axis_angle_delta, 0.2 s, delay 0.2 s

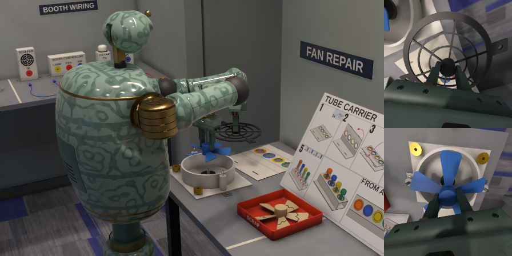R 395 103 141, -1 0 -100, -23 97 1, 40. L 600 209 138, 0 0 -100, 63 78 0, 34. Base. Camera -536 -1469 911, 45 82 -36, 87 -50 -4

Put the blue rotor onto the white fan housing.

right position: 0.1 0.0 -5.1; rotation: 0.67 -0.45 -0.58 0.2; gripper: 3.0
left position: 0.0 0.0 0.0; rotation: -0.67 -0.74 0.05 0.1; gripper: 2.4
base: 0.0 0.0 0.0
